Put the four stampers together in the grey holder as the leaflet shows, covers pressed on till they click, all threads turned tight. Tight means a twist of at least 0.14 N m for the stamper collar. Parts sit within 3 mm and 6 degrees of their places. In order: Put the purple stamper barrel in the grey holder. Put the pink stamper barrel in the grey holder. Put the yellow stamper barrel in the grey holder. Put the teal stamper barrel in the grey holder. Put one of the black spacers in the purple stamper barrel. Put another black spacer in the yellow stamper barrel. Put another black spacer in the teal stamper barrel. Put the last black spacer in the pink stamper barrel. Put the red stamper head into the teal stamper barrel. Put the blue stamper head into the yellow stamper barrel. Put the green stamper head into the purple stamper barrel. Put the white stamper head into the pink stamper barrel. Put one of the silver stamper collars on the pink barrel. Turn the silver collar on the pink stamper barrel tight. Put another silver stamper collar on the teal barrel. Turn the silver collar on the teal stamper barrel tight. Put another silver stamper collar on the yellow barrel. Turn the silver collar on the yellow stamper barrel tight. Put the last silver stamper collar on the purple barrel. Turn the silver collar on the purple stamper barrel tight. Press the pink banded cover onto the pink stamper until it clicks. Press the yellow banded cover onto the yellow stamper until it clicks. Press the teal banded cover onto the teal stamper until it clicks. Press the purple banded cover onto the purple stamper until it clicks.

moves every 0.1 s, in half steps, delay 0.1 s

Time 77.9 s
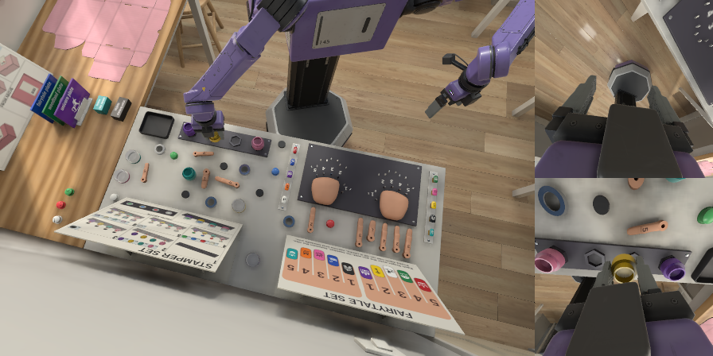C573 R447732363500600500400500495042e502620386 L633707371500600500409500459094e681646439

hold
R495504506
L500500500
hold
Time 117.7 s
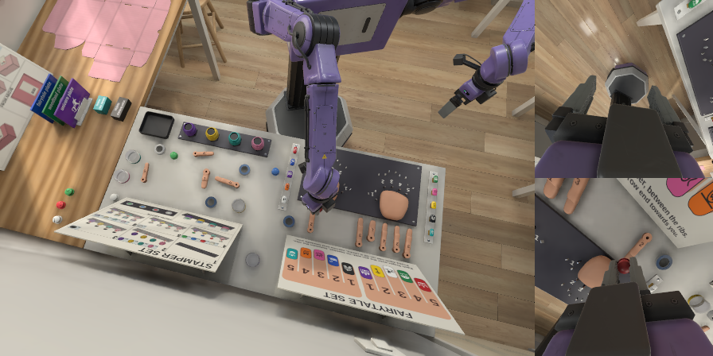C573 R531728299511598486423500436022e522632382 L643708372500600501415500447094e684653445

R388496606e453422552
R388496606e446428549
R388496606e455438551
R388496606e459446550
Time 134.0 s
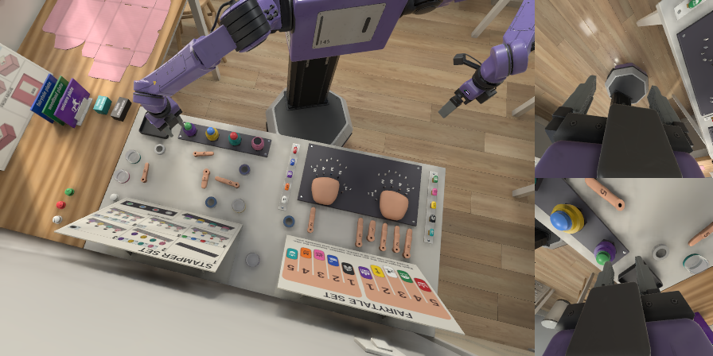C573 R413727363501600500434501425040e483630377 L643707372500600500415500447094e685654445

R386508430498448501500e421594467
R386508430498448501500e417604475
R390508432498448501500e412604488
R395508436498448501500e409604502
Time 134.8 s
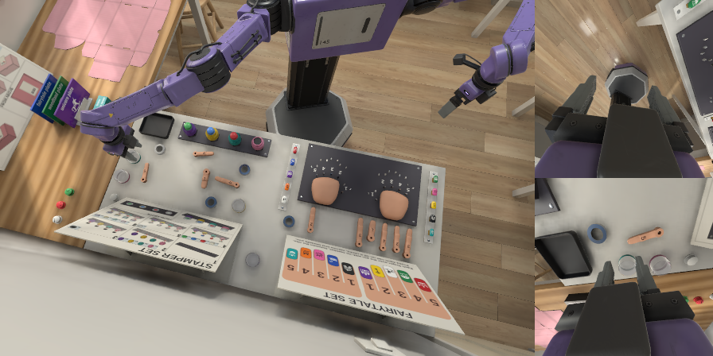C573 R379730343501600501484501401040e456661373 L642707372500600500415500447094e685654445

hold
hold
R499500498
hold
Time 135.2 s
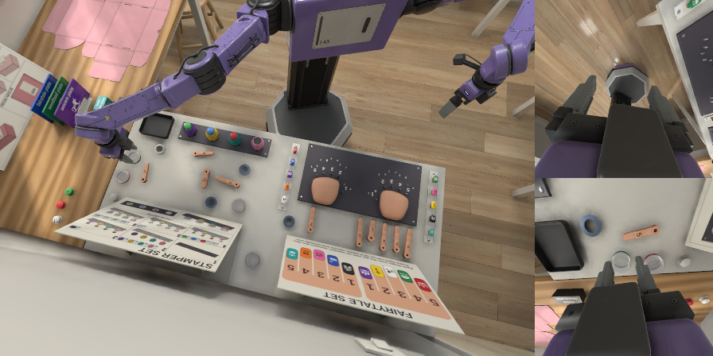C573 R378730342500600500488500401040e455662373 L643707372500600500415500447094e685653445

hold
hold
B500500496
B500500484
B500500466
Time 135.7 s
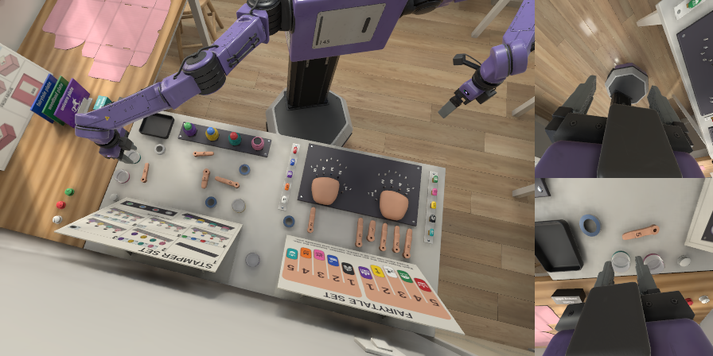C573 R377730343500600500487500401040e453662374 L642708371500600500415500448094e684653443

R496502505 L497500500 B500500449
L496498498 B500500438
R497502505 B500500431
B500500430
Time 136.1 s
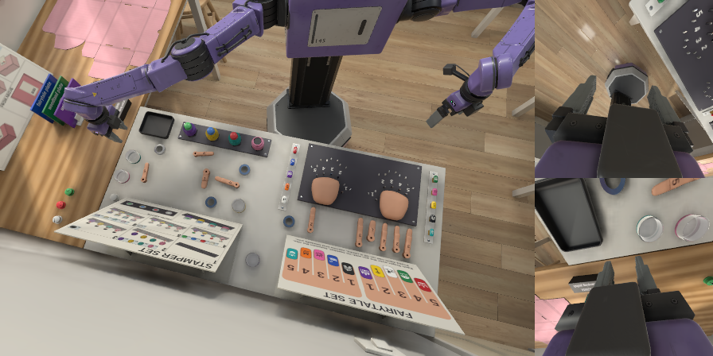C573 R361730371500600500473500404040e441662392 L628707359500600500408500461094e679653421

R500498503 L500500500 B500500433
B500500442
R500498500 B500500456
R501498498 L502500501 B500500473
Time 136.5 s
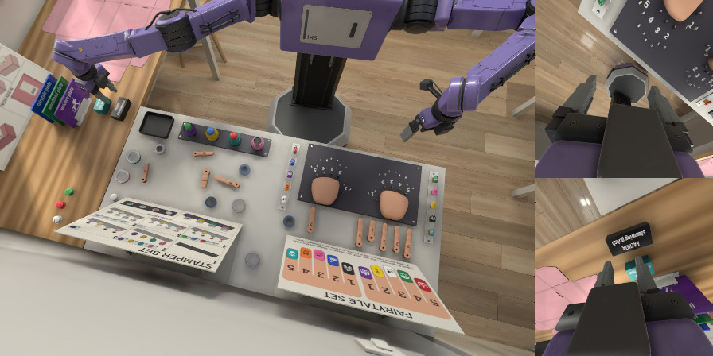C573 R348730408500600500456500410040e431662412 L608707346500600500402500479094e671653399

R503498495 B502500491
R505498493 L504502501 B510500505
B522500517
B537501527
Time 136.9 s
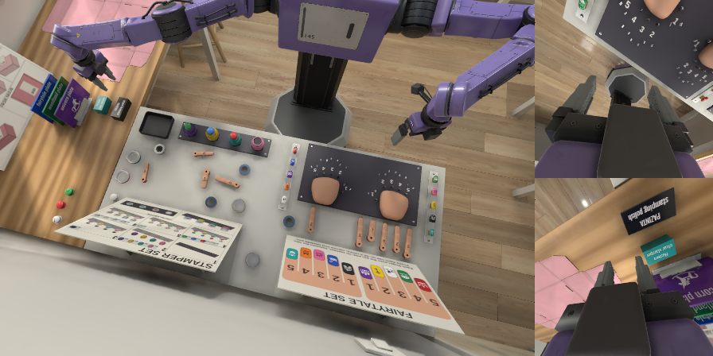C573 R347730412500600499453500412040e430662412 L605707345500600500402500481094e670653396

R498504489 L500504493500498500500 B549502535
R500502490 L502502494 B558502541
R502500494 B562502542
B563503544
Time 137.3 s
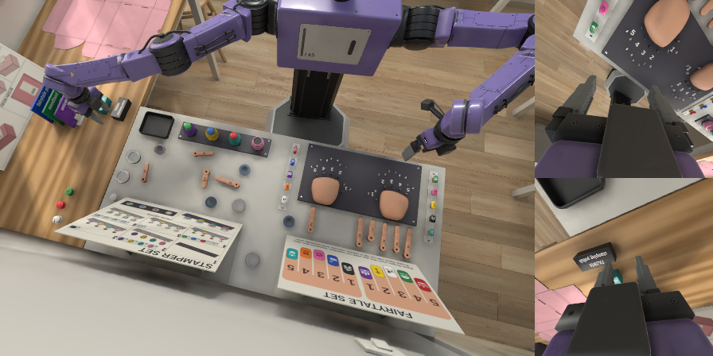C573 R350730367500600500463500407040e433662372 L613707329500600500405500470094e673654387

B560503543
B554502537
B544501528
B532501521
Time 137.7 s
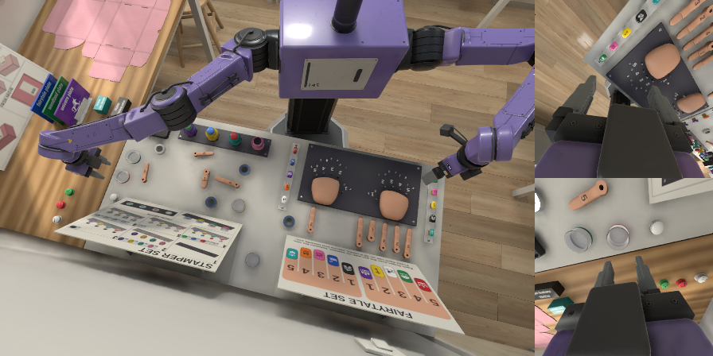C573 R357730324500600500473500404040e438662344 L623708314500600500408500460094e676654381

R498498507 B517500513
R498496510 L500498506
hold
L498498504
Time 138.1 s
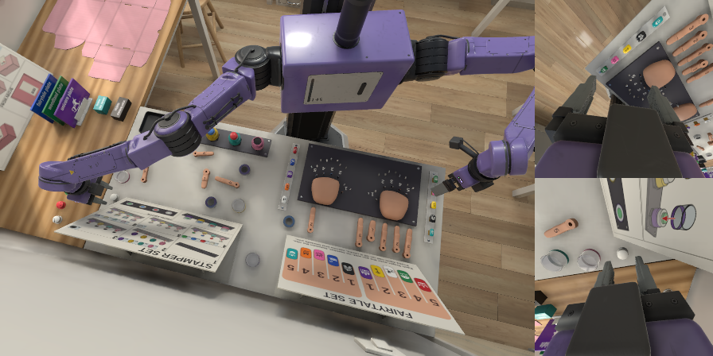C573 R361730307500600501477501403040e441662331 L628708309500600500410500456094e677654377

L499500498
hold
hold
hold
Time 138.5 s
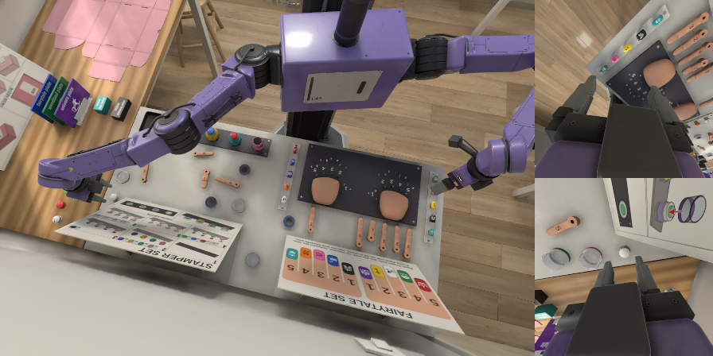C573 R361730308500600500477500403040e441662331 L627708309500600500410500456094e677654377

hold
hold
R500504500
R499522498
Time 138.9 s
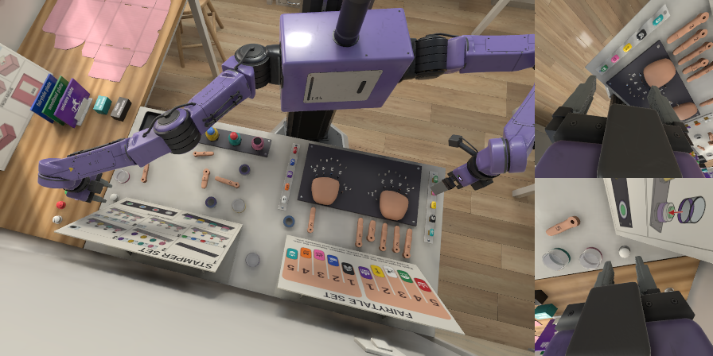C573 R361730308500600500477500403040e441662331 L627707309500600500410500456094e677654377

R497544500
R496566498
R497576500
R499568498
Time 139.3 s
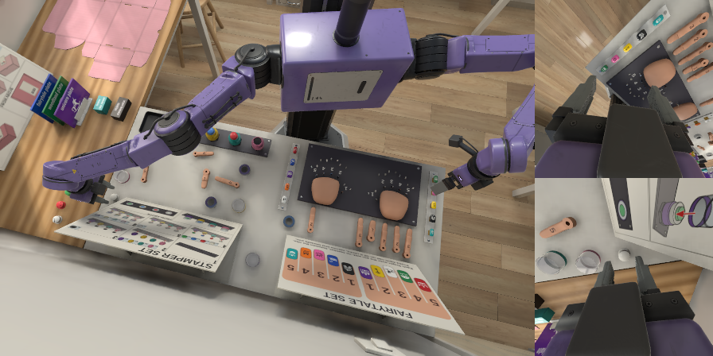C573 R361737308500600500477500403040e440667331 L627707309500600500410500456094e677654377

R500548500
R500526500
hold
R500504500
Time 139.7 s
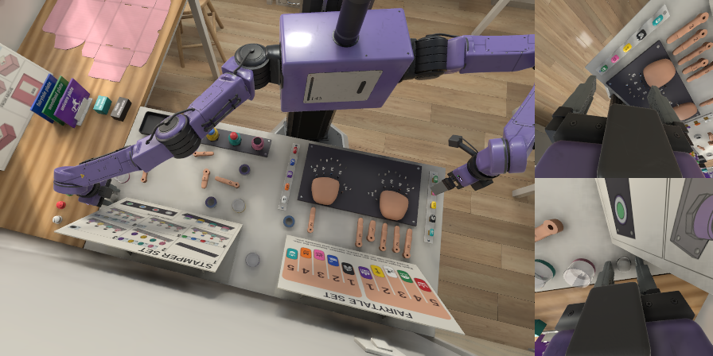C573 R361744308500600500477500403040e439670331 L627707309500600500410500456094e677654377

R500502500500500500460
hold
hold
hold
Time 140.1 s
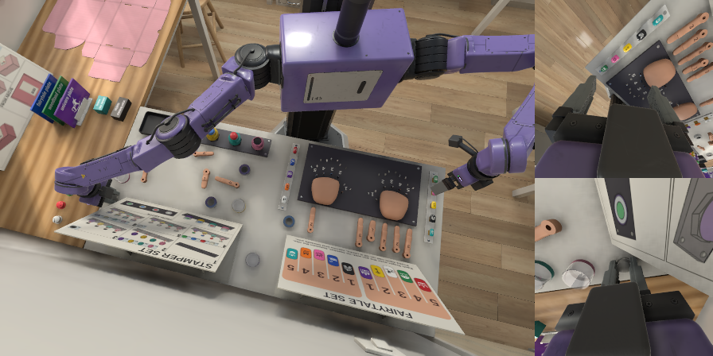C573 R361745308500600500477500403022e439671331 L627707309500600500410500456094e677654377

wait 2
R501476502500504500500
R507454505500508500500
R526434517500512500500
R551430535500514500500
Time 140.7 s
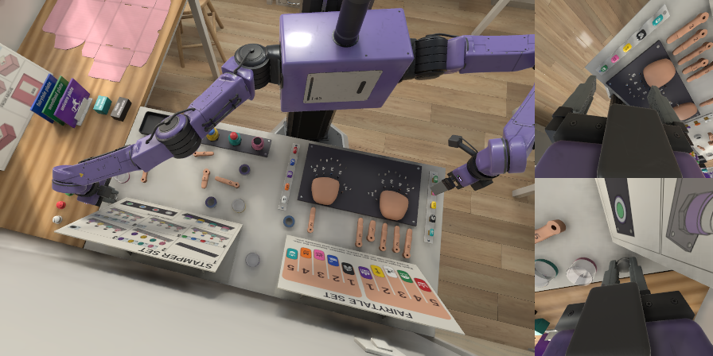C573 R361739309500600500474500403022e441667330 L627707309500600500410500456094e677654377

R585440537500516500500
R612452532502516499500
R634462511502516499500
R644466495502516499500e639444465
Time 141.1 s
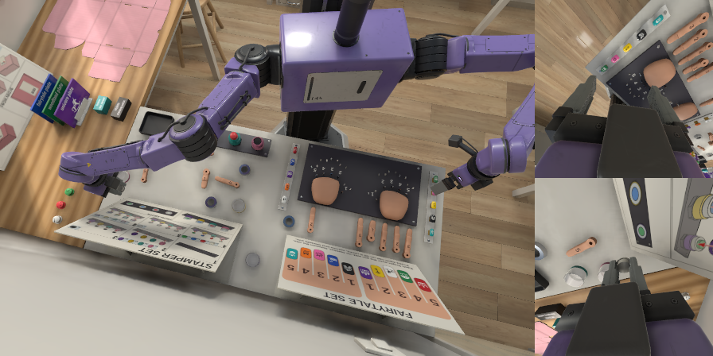C573 R376731314499600499466499406022e458655322 L627707309500600500410500456094e677654377

R650468481502516499500
R651470476502518499500
R649472474503518497500
R642474475503516497500
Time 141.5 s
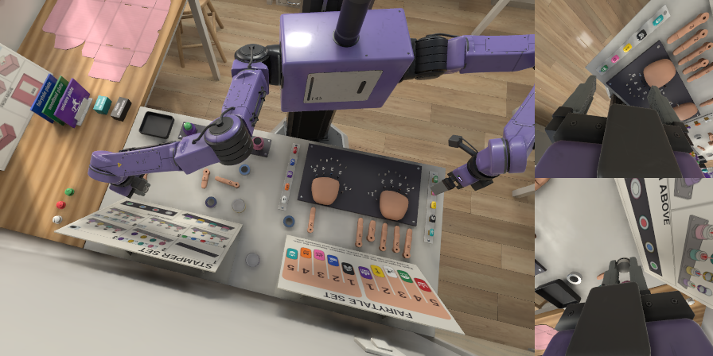C573 R400726310499600499457499410022e481649319 L627707309500600500410500456094e677653377

R622478479502514496500
R596482483500512497500
R560488490
hold
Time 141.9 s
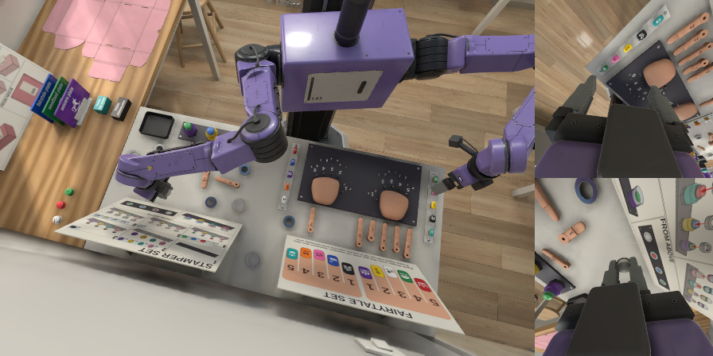C573 R416723307500600500451499413022e497648320 L627708309500600500410500456094e677654377

R511500498502502499500
hold
hold
hold
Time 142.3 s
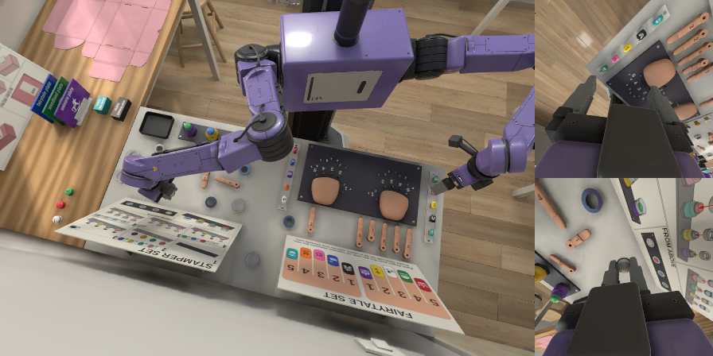C573 R418723307500600500450500413022e498648320 L627707309500600500410500456094e677654377

B497500499
B487500497
B472500494
B458500491
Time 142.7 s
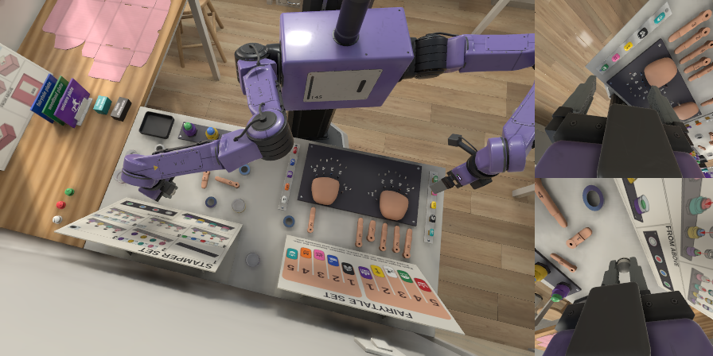C573 R417723312500600501450501413022e498648326 L627708313500600501410500456094e677654382

B447501487
B440501486
B437501486
B439501488
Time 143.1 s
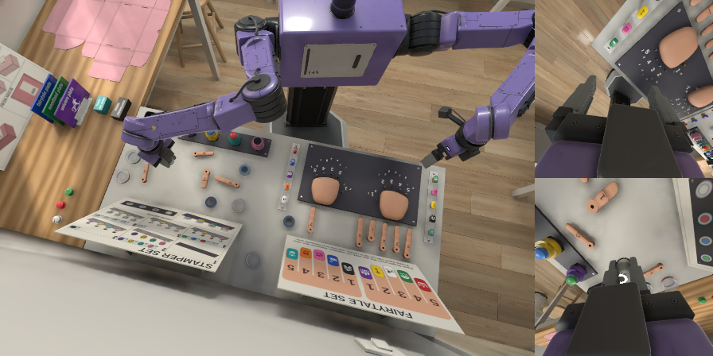C573 R414723337500600500447500415022e495648344 L623707332500600500409500459094e675654395

B445501488
B454501491
B466500495
B481500498
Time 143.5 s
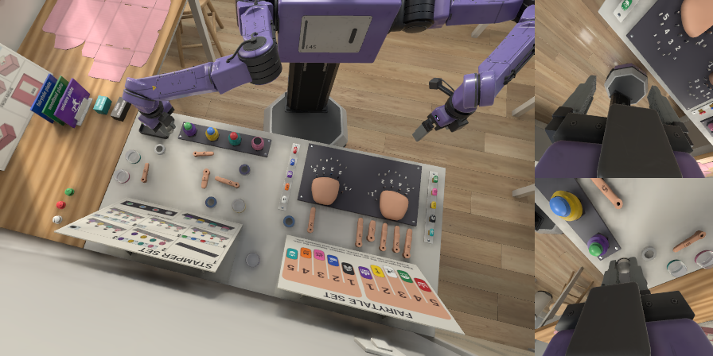C573 R411722364500600500445500417022e492648369 L620707352500600499407500462094e675654414

hold
R500502494
hold
hold
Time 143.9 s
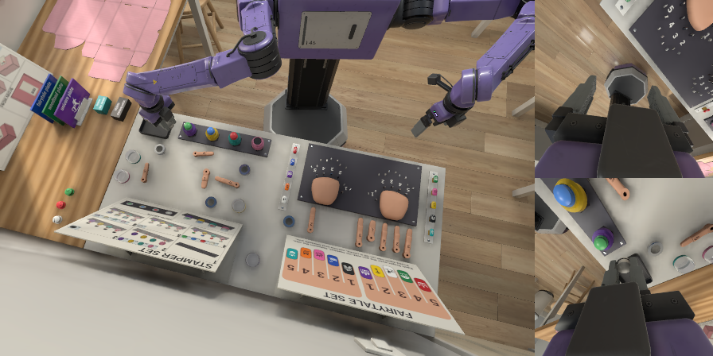C573 R411723366500600501444501417022e492648374 L620708354500600500407500463094e674654418

hold
hold
hold
hold
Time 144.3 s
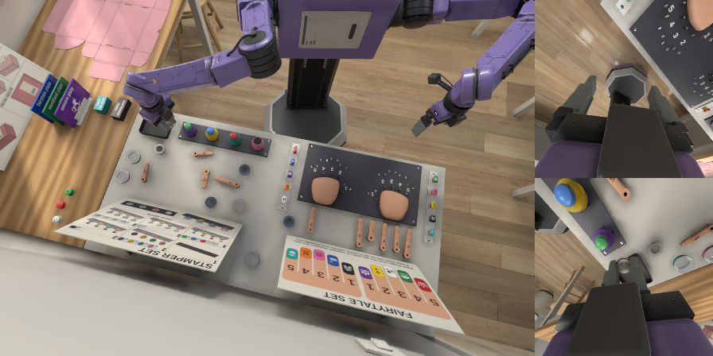C573 R411723367500600500444500417022e492648374 L620708354500600500407500462094e675654418

hold
hold
hold
Re489466514
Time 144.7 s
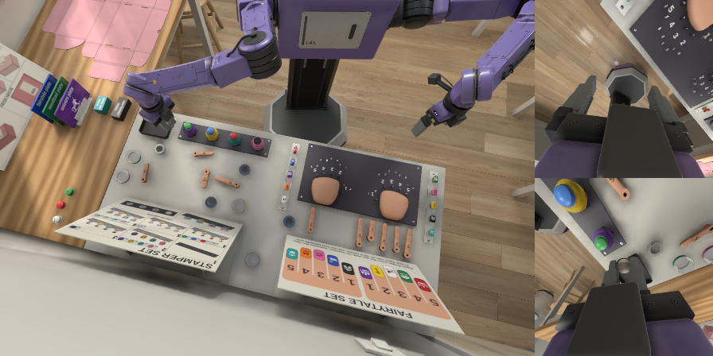C573 R411723367500600500445500417022e492648374 L620707354500600500407500462094e675654418

Re476434530
Re463408545
Re453402555
R500498500e446406562
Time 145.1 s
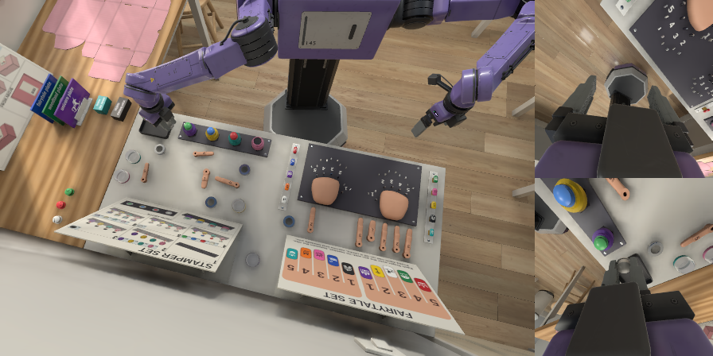C573 R411723367500600500444501417022e487636380 L620707354500600500407500462094e675654418

Re442414566
Re437422570
Re442436566
hold
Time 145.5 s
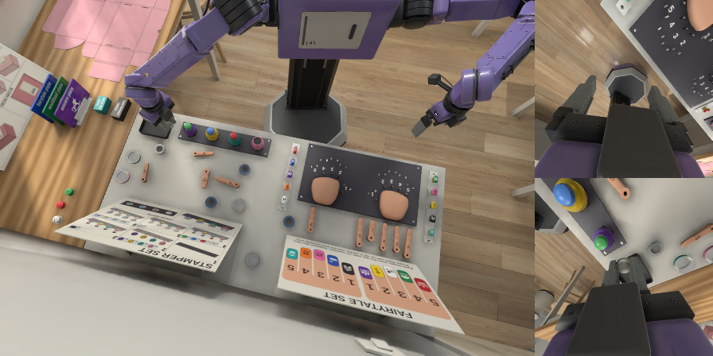C573 R411723367500600500444501417022e478623390 L620707354500600500407500462094e675654418

hold
hold
R501500499
hold
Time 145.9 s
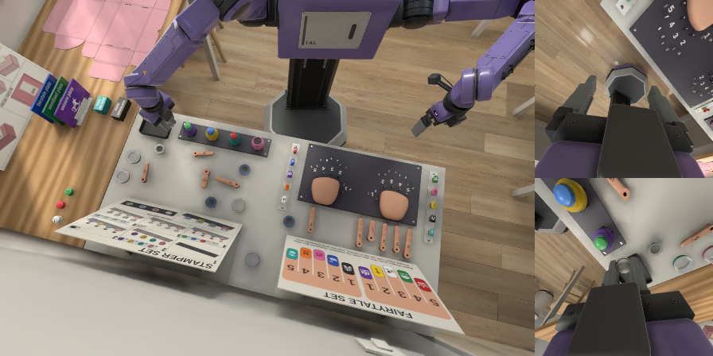C573 R411723366500600500445500417022e476621393 L620708354500600500407500462094e675654418

hold
R521500499500496500500
R547502493500490500500e547502493
R583502488500482500500e585508486
R610504483500478500500e605506492
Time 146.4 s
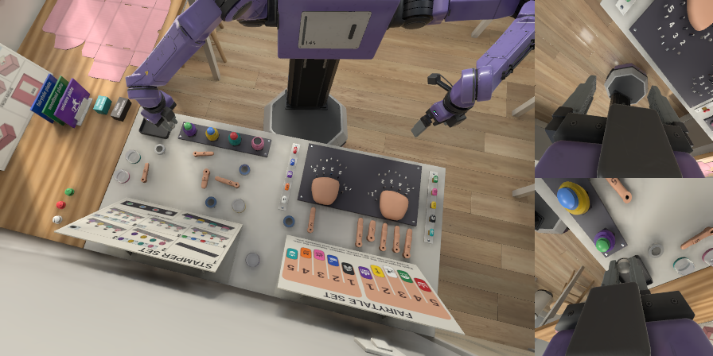C573 R415723366500600500447500415022e481621392 L620707354500600500407500462094e675654418

R629504482500476500500e606498510
R637506482501474499500e593486532
R640506482501474499500e572472550
R643506482500474497500e551464562
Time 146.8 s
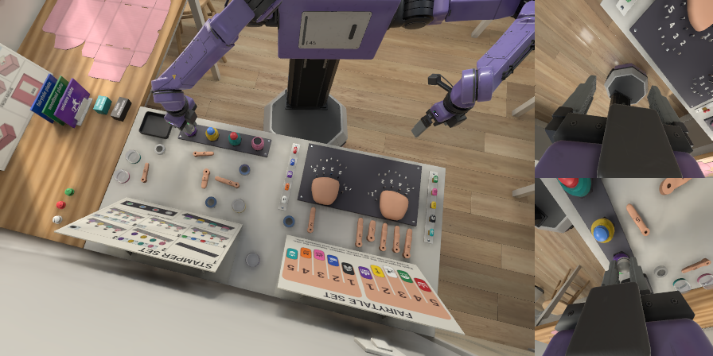C573 R435724363499600500459500409022e497620395 L620708354500600500407500462094e674654418

R644506481500474497500e532458567
R644504481500472497500e527464564
R644504478500472497500e520470557
R644504478499472499500e514474551
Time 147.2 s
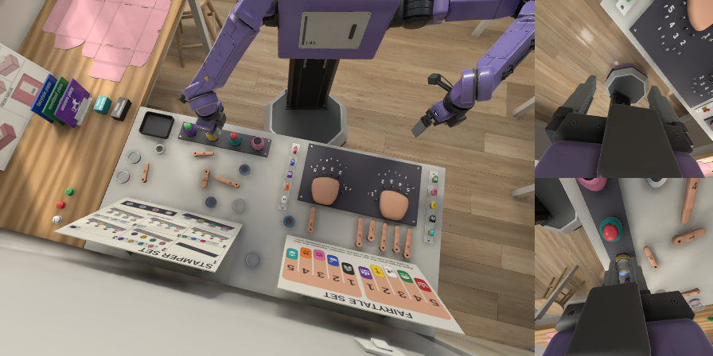C573 R457725360500600501472500404022e503614405 L620707354500600500407500462094e675653418

R642504478500474500500e507480544
R633504481499474499500e508486534
R605510483499476499500e506494517
R572516488499480499500
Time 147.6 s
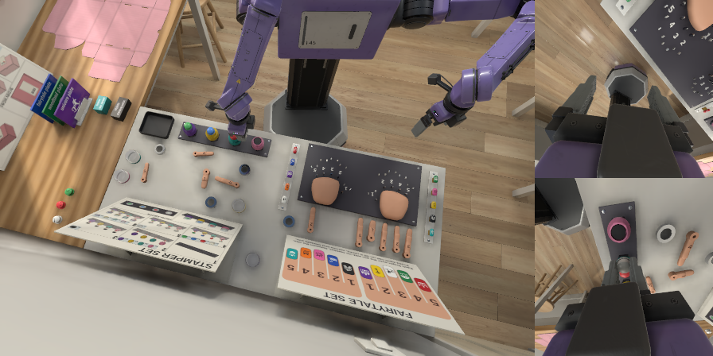C573 R479726357499600500486500401022e506612411 L620708354500600500407500462094e675654418

R540516492
hold
hold
hold
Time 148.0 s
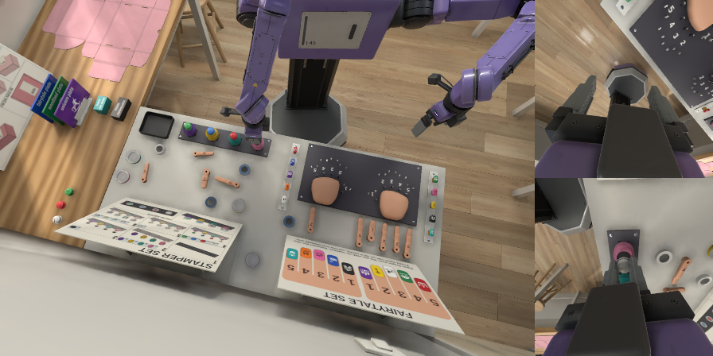C573 R486728356500600500493500400022e506612410 L620708354500600500407500462094e675654418

hold
R499512501
R499522501
R499528501
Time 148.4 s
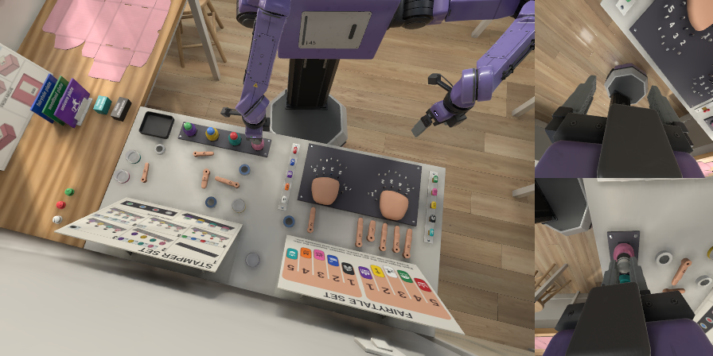C573 R486729356500600500493500400022e506613409 L620707354500600500407500462094e675654418

R499526501
R500518500
R500510500500500500518
R500504500
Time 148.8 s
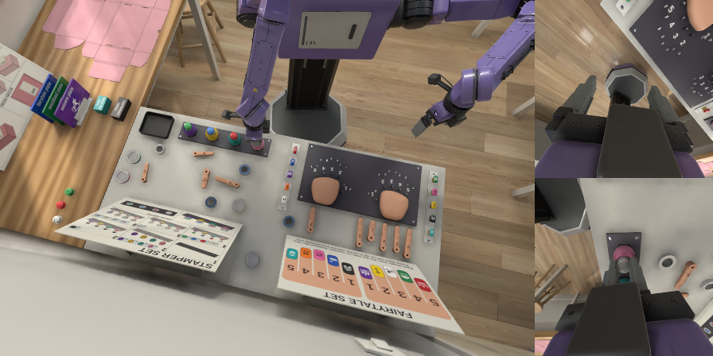C573 R486733356500600500493500400031e505614407 L620707354500600500407500462094e675654418

hold
hold
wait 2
R501482496499478499500
R507466484494456497515
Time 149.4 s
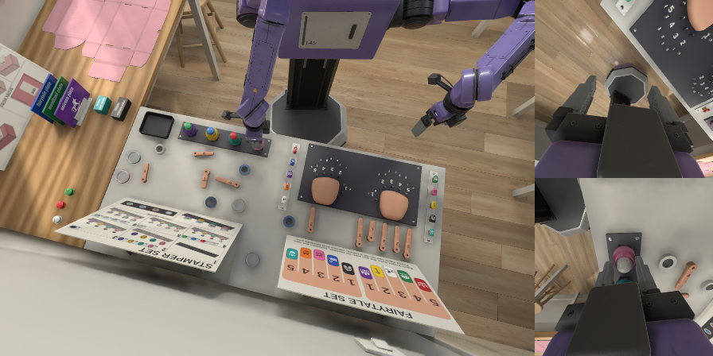C573 R486732356500600500495500400040e505614407 L620708354500600500407500462094e675654418

R517464455490428496500
R530472422487408496500
R541492391486396497500
R551506370486392500500
